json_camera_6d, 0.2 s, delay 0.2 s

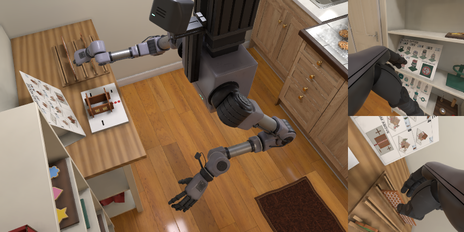R -551 -324 1755, -23 0 97, -91 34 -22, 23, tips 15 28 124, 22 66 125, 5 66 126, -11 40 66, -27 38 59. L 11 323 1223, -69 41 60, 30 -60 74, 96, tips 15 12 123, 26 -105 124, 5 -106 125, -16 -106 122, -40 -102 103. Base. Camera 1425, -1 -58 -81
{"right": {"position": [-0.551, -0.324, 1.755], "rotation": [0.329, 0.941, 0.077, -0.915, 0.338, -0.221], "gripper": 0.023, "thumb": [0.015, 0.028, 0.124], "index": [0.022, 0.066, 0.125], "middle": [0.005, 0.066, 0.126], "ring": [-0.011, 0.040, 0.066], "little": [-0.027, 0.038, 0.059]}, "left": {"position": [0.011, 0.323, 1.223], "rotation": [-0.664, -0.689, -0.291, 0.297, -0.601, 0.742], "gripper": 0.096, "thumb": [0.015, 0.012, 0.123], "index": [0.026, -0.105, 0.124], "middle": [0.005, -0.106, 0.125], "ring": [-0.016, -0.106, 0.122], "little": [-0.040, -0.102, 0.103]}, "base": [0.000, 0.000, 0.000]}

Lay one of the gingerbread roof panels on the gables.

{"right": {"position": [-0.571, -0.343, 1.768], "rotation": [0.329, 0.941, 0.079, -0.914, 0.339, -0.222], "gripper": 0.024, "thumb": [0.015, 0.028, 0.124], "index": [0.022, 0.065, 0.125], "middle": [0.005, 0.065, 0.125], "ring": [-0.011, 0.040, 0.066], "little": [-0.027, 0.038, 0.059]}, "left": {"position": [0.012, 0.323, 1.223], "rotation": [-0.665, -0.688, -0.291, 0.297, -0.600, 0.743], "gripper": 0.096, "thumb": [0.015, 0.012, 0.123], "index": [0.026, -0.105, 0.124], "middle": [0.005, -0.106, 0.125], "ring": [-0.016, -0.106, 0.122], "little": [-0.040, -0.102, 0.103]}, "base": [0.000, 0.000, 0.000]}
